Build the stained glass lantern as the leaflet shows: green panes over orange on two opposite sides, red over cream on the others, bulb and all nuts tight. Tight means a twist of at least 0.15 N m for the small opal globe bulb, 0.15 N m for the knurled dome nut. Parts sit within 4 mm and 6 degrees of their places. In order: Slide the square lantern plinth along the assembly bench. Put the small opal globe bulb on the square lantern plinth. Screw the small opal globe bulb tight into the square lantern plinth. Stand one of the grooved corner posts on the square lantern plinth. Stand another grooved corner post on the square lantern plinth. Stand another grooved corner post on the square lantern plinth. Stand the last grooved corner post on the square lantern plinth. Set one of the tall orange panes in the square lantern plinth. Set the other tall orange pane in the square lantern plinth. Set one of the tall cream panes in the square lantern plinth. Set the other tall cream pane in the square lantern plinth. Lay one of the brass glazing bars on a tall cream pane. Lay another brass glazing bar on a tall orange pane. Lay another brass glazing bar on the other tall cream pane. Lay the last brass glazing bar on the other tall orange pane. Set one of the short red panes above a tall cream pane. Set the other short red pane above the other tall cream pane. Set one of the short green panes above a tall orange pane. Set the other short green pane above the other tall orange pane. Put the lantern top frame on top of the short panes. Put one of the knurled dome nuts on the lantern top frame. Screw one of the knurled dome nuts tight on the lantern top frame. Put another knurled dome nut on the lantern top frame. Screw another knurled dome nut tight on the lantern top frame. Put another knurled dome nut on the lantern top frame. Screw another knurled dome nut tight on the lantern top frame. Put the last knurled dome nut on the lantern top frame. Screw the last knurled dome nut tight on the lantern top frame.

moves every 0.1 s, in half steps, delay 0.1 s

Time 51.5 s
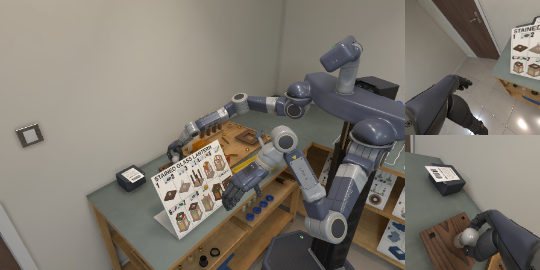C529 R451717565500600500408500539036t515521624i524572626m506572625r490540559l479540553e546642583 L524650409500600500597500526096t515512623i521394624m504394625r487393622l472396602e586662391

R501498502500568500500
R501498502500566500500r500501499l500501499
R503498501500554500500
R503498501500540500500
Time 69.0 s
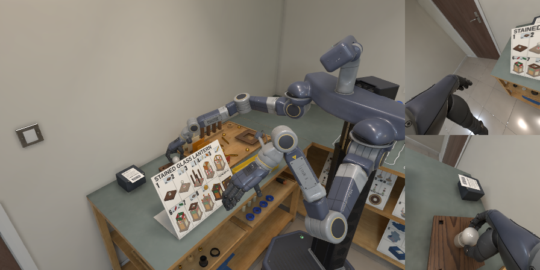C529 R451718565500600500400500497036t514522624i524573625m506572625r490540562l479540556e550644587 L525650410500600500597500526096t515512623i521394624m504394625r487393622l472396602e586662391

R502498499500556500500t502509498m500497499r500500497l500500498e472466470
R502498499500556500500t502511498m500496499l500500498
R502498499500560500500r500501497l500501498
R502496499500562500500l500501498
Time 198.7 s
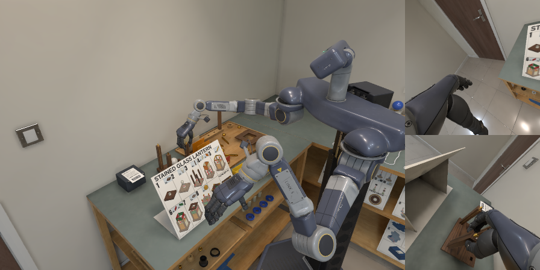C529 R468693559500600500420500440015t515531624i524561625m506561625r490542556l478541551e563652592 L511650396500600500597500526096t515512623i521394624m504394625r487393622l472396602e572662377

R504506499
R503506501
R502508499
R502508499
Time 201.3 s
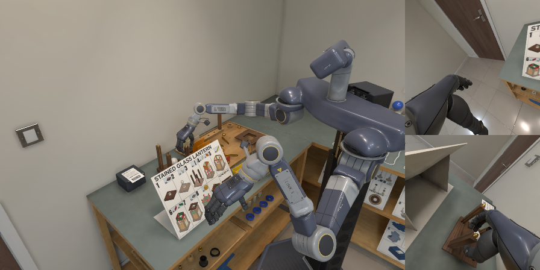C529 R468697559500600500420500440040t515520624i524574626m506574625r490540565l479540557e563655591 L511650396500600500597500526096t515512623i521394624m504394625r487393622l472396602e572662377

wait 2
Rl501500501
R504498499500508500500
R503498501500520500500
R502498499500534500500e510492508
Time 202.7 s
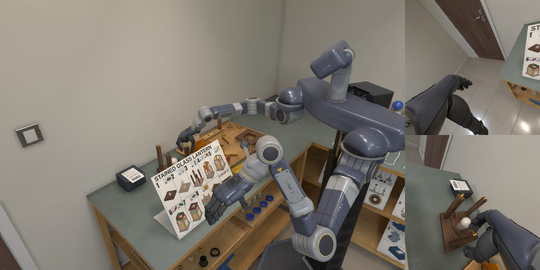C529 R468697560500600500401500514040t515519624i524574626m506574625r490540566l479540559e564651593 L511650396500600500597500526096t515512623i521394624m504394625r487393622l472396602e572662377

R502498499500564500500t501506499i500496499m500497499r500500498l500500499
R502498499500560500500t500501500i500499500m500499500r500500499l500499500
R503498498500556500500t501506499i500497499m500497499r500500499l500500499
R503498498502546499500t500500501i500499500m500498500r500500501l500500501e456496472
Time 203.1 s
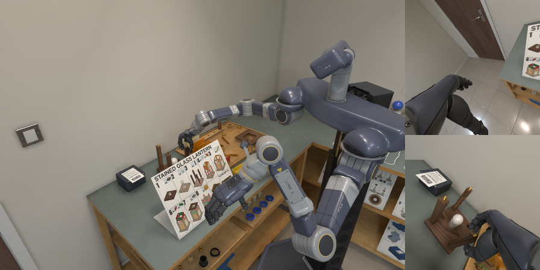C529 R468697560500600499422500562034t515523624i524571625m506572625r490540565l479539559e555651588 L511650396500600500597500526096t515512623i521394624m504394625r487393622l472396602e572662377

R502498499502532499500t500502500i500498500r501500500
R503498501500518500500t500499501i500500501r500500501
Rt500504500i500499500m500498500r500500499l501500500
Rt500499500i501500500m500500501r499500500
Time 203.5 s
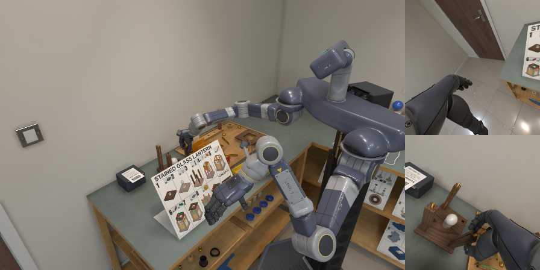C529 R468697560500600500440500580031t515524624i524570625m506571625r490540566l478539560e549651584 L511650396500600500597500526096t515512623i521394624m504394625r487393622l472396602e572662377

Ri501500500
Ri500501500m500501500
R502500499
R502500499
R502500499t500508500i500491500m500491500
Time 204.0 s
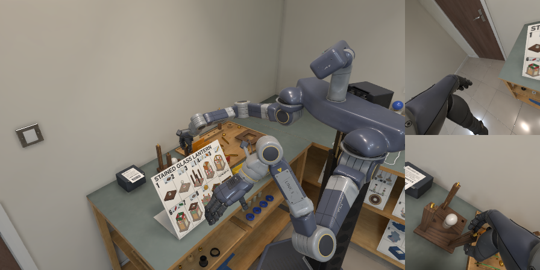C529 R468697560500600500441500581032t515523624i524570625m506570625r490540566l479539560e549651584 L511650396500600500597500526096t515512623i521394624m504394625r487393622l472396602e572662377

Rt500511500i500488500m500488500
Rt500506500i500494500m500495500
Rt500504499i499499499m500499499r500500499l500500499
Rt501509497i499498498m500497498r500500497l500500497
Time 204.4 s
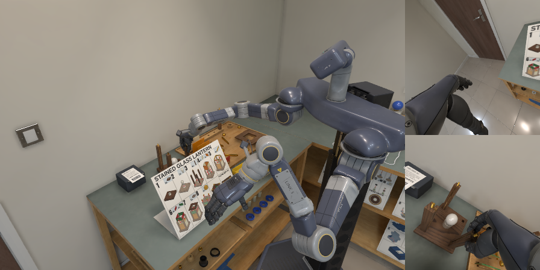C529 R468697560500600500441500581017t515530625i524562626m506562626r490540566l479539560e549651584 L511650396500600500597500526096t515512623i521394624m504394625r487393622l472396602e572662377

Rt501513496i499495498m500494497
Rr500500497
Ri499493498r500500497l501501498
Rm499494498l501501498
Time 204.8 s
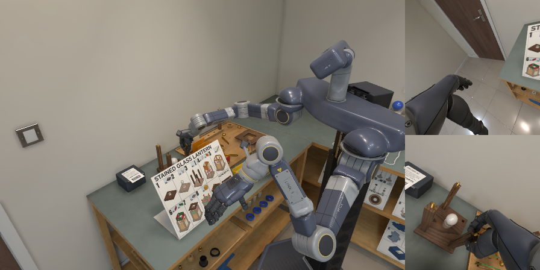C529 R468697560500600500441500581016t515532623i523563625m507563625r490540562l478539557e549652584 L511650396500600500597500526096t515512623i521394624m504394625r487393622l472396602e572662377

Rr500500497l501501498
Ri499494499r500501497l500500498
hold
Rr500501497l500500498
hold
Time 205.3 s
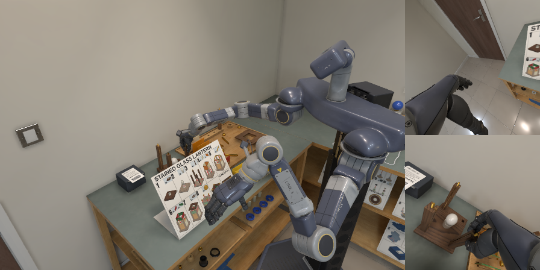C529 R468697560500600500441500581016t515532624i523562625m506562625r490541559l479540554e549652584 L511650396500600500597500526096t515512623i521394624m504394625r487393622l472396602e572662377

hold
Rr500501499l500501499
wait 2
R503478498t500511497r500502499
R502456499500498500500
R498448504502490499500
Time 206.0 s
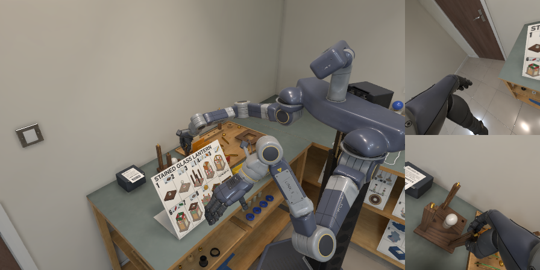C529 R468696560500600500441500581016t515532624i523562625m506562625r490542556l478541551e549651584 L511650396500600500597500526096t515512623i521394624m504394625r487393622l472396602e572662377

R494452512500478500500e506470513
R488464521500458500500e527478525
R481476533500440500500e539490529
R477488538498430501500e543500526
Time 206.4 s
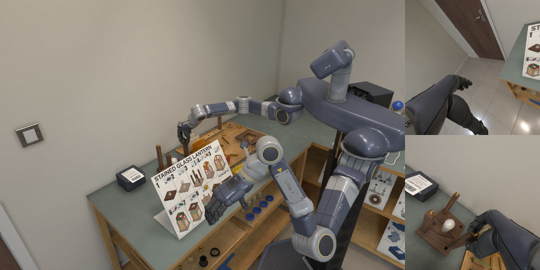C529 R466686562501600500427500568016t515532624i523562625m506562625r490543556l478542551e551646587 L511650396500600500597500526096t515512623i521394624m504394625r487393622l472396602e572662377

R476494539498428501500e538506520
R476498536500428500500e524510510
R476500536499428503500e509510503
R475506537499428503500
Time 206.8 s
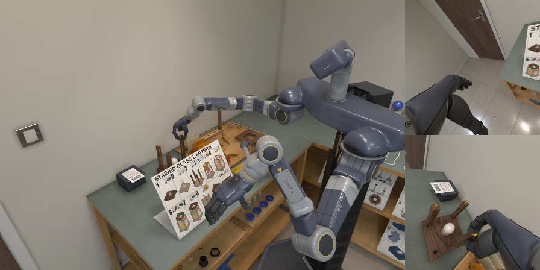C529 R461685569501600500404501528016t515532624i523562625m506562625r490543556l478542551e559646592 L511650396500600500597500526096t515512623i521394624m504394625r487393622l472396602e572662377

R476508539499430503500
R476510536498430501500
R478514532500434500500
R483516524501446502500
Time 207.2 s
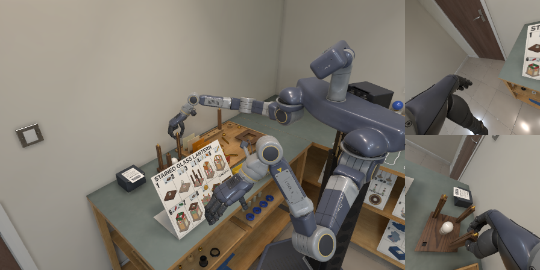C529 R454687579501600500405501468016t515532624i523562625m506562625r490543556l478542551e554648589 L511650396500600500597500526096t515512623i521394624m504394625r487393622l472396602e572662377

R490518517502460503500
R497512509501478502500
hold
hold
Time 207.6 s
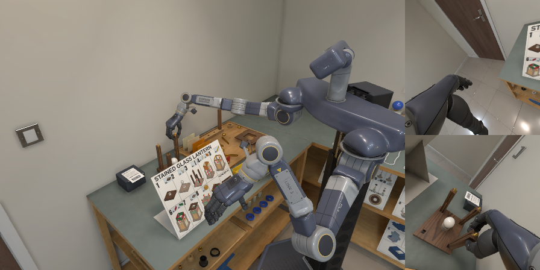C529 R451691583500600500419500441016t515532624i523562625m506562625r490543556l478542551e544646581 L511650396500600500597500526096t515512623i521394624m504394625r487393622l472396602e572662377

hold
hold
hold
hold
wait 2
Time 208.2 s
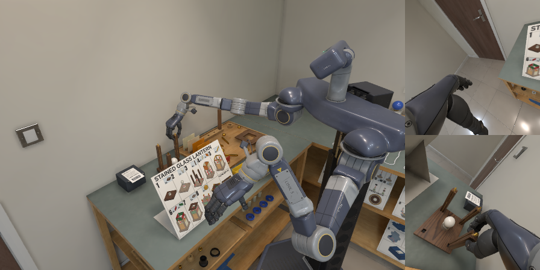C529 R451691583500600500419500441016t515532624i523562625m506562625r490543556l478542551e544646581 L511650396500600500597500526096t515512623i521394624m504394625r487393622l472396602e572662377

hold
R504502499498500501500
R506508501494500502500
hold
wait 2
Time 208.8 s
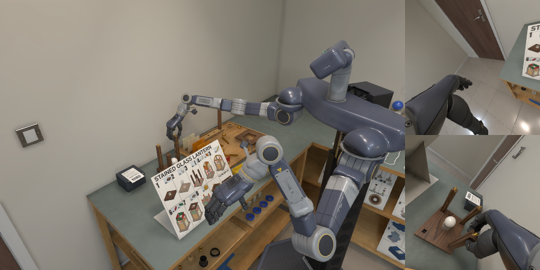C529 R451692583500600497419498441016t515532624i523562625m506562625r490543556l478542551e544647581 L511650396500600500597500526096t515512623i521394624m504394625r487393622l472396602e572662377

hold
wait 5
R503500498
R502502496
R502506496
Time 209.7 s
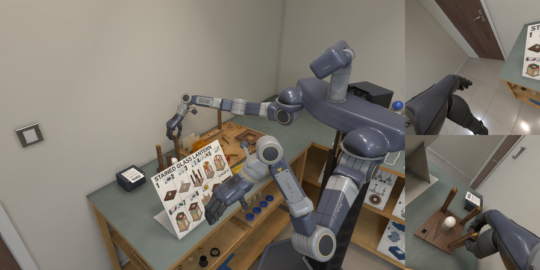C529 R451692583500600497419498441016t515532624i523562625m506562625r490543556l478542551e544647581 L511650396500600500597500526096t515512623i521394624m504394625r487393622l472396602e572662377

R503506498
R504506499
R503508498
R503510498
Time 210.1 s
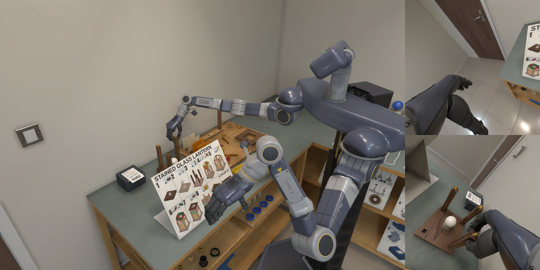C529 R451694583500600497419498441016t515532624i523562625m506562625r490543556l478542551e544648581 L511650396500600500597500526096t515512623i521394624m504394625r487393622l472396602e572662377

R503508498
R502508499
R502508499
R502506499
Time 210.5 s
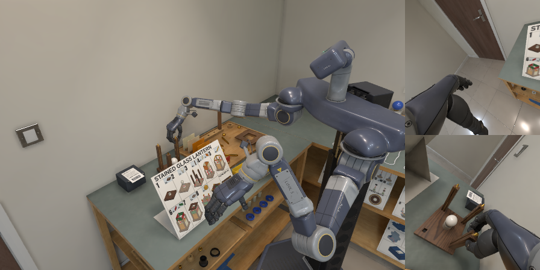C529 R451697583500600497419498441016t515532624i523562625m506562625r490543556l478542551e544649580 L511650396500600500597500526096t515512623i521394624m504394625r487393622l472396602e572662377

hold
hold
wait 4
R504498499t500506498i500497499m500498499
R503496498t500499500i500499500m500499500
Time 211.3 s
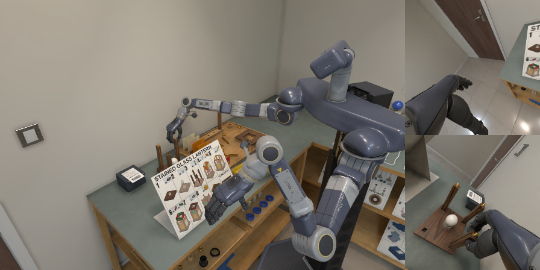C529 R451697583500600497419498441015t515532624i523562625m506562625r490543556l478542551e544650580 L511650396500600500597500526096t515512623i521394624m504394625r487393622l472396602e572662377

Rt500498500i500502500m500501500
R503494498t500498500i500503500m500503500
R503478498t500497500i500504500m500504500
R504458499e499478506
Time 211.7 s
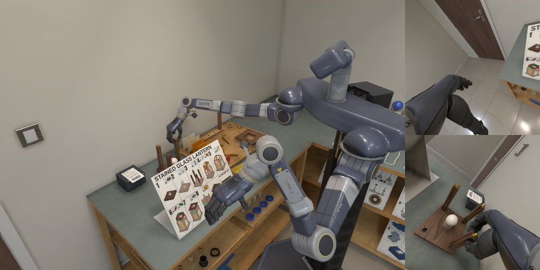C529 R451697583500600497419498441020t514529624i523564625m506564625r490543556l478542551e544650580 L511650396500600500597500526096t515512623i521394624m504394625r487393622l472396602e572662377

R506448501500502500500i500503500m500502500r500499502l500499503e501470509
R509448506500504500500t500496500i500504500m500504500r500498506
R522454524500510500500r500498504l501497504
R537462547500520500500r500498506l501499504
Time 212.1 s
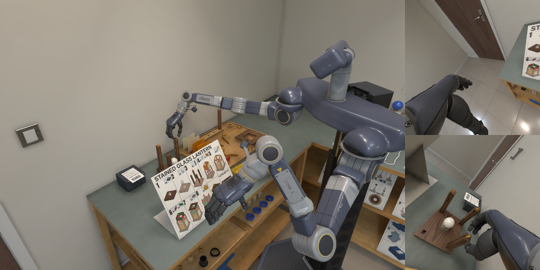C529 R452687584500600497418498442026t514526624i523568625m506568625r490542558l478541554e545645583 L511650396500600500597500526096t515512623i521394624m504394625r487393622l472396602e572662377

R555470569500530500500t501499501r500499505l501499504
R568476584502536499500r500499505l500501503
R575482594501540497500r500500502l500500502e575498538
R576488596499542498500r500500501e573500532
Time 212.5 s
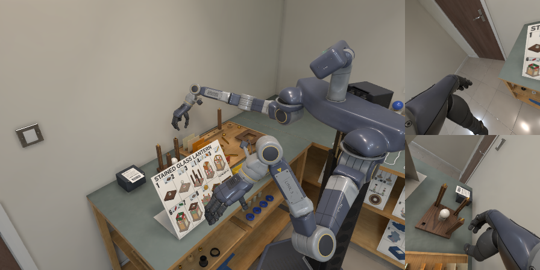C529 R462681598499600498408499461032t515524624i523570625m506570625r490540565l479539558e558645591 L511650396500600500597500526096t515512623i521394624m504394625r487393622l472396602e572662377

R577494597500542500500e570502527
R576498599502542499500e567500519
R576498599502542499500
R577498597502542499500
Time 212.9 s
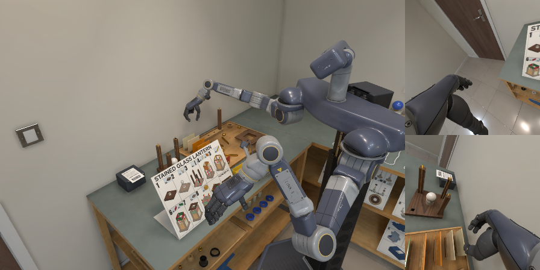C529 R478680621500600498400500492031t515524625i523570625m506570625r490540566l478539559e574645598 L511650396500600500597500526096t515512623i521394624m504394625r487393622l472396602e572662377

R577502597502542499500
R576504599502542499500e539490507
R576504599502542499500
R577504597502542499500
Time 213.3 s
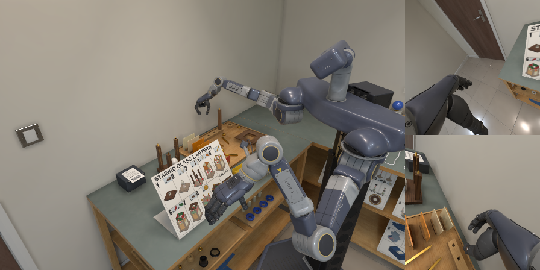C529 R494681643500600499403500524031t515524625i523570625m506570625r490540566l478539559e585644600 L511650396500600500597500526096t515512623i521394624m504394625r487393622l472396602e572662377

R577506597502542499500
R576506596503542501500
R568506587503538501500
R560506576502532499500
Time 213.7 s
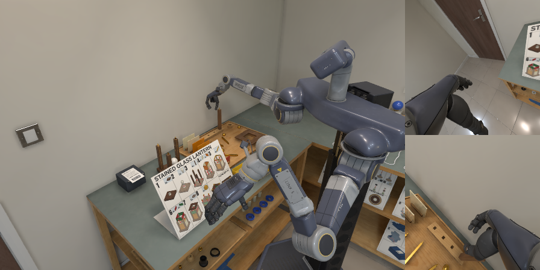C529 R510682666500600499416500554031t515524625i523570625m506570625r490540566l478539559e589643601 L511650396500600500597500526096t515512623i521394624m504394625r487393622l472396602e572662377

R544504557502524499500
R531502537502518499500
R517500517
hold
